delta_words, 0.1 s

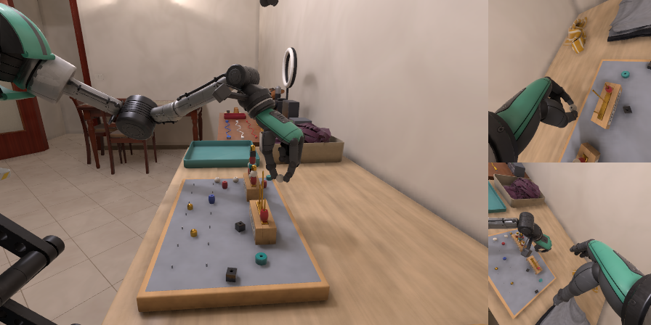R -20 -107 363, 0 100 0, 86 0 50, 96, tips 15 -12 123, 21 106 124, 4 106 125, -13 107 122, -28 104 102. L 80 192 495, 1 100 0, -84 1 55, 5, tips 15 -32 125, 16 -60 125, 7 -43 67, -10 -40 60, -21 -40 54. Camera 319, 0 32 95, 100 -1 0

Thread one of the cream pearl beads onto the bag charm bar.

R right 0 L left 14 up 36 near 30 cw 3 close 5t501490498i501509497m500500498r500499498l500499499
